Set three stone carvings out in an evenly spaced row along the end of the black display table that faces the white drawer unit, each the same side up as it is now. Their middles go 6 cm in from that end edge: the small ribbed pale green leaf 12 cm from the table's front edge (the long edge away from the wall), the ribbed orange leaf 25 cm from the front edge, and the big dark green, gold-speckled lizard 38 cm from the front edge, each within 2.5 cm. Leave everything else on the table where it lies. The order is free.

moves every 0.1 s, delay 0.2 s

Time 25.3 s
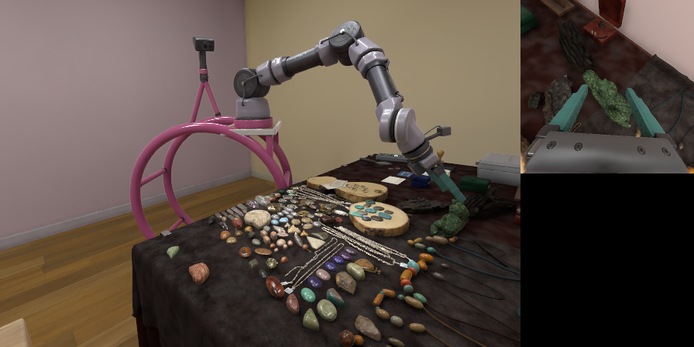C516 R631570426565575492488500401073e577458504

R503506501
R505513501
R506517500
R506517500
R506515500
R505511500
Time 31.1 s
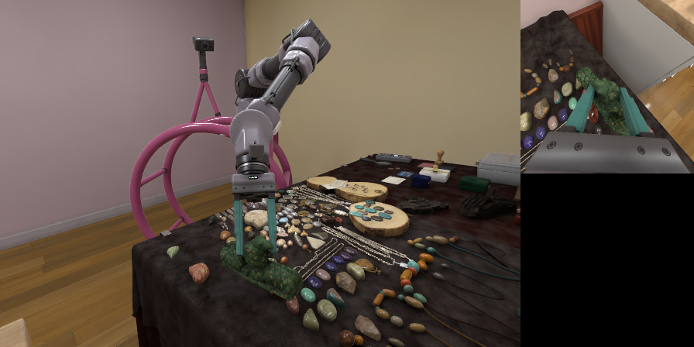C516 R494567353503576435400500496047e532466466

R495523499
R498518501
R500511502
R500507501500500500533
hold
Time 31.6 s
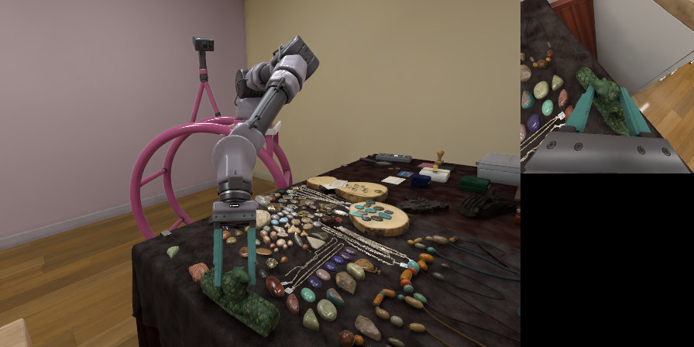C516 R486580349502575434400500497047e525477462

hold
hold
hold
hold
hold
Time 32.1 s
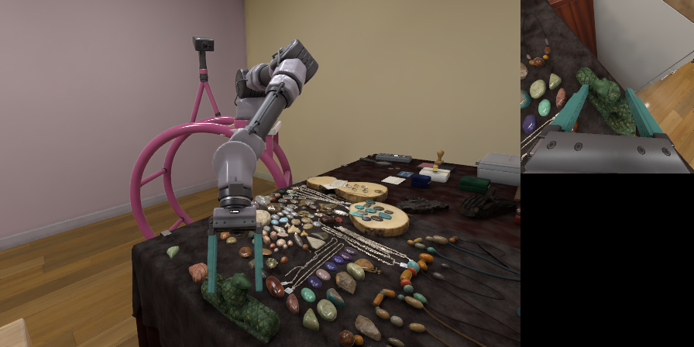C516 R486582349502575434400500497080e524478462

hold
R500491505e505497502
R500482509
R499472513
R497467518
R499462522
R499462524
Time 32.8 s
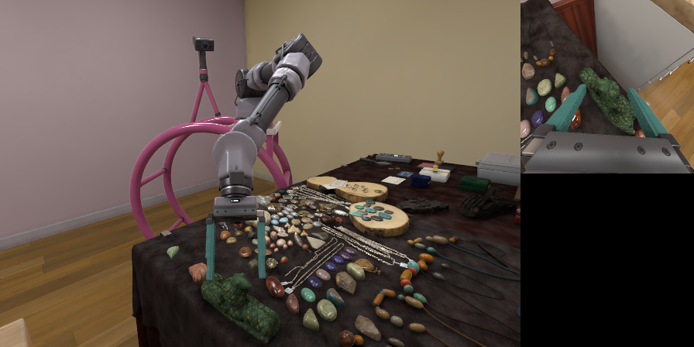C516 R486575352502575434400500497080e528473463

R499465524
R498471521e509474512
R499478516
R499484512
R499491507
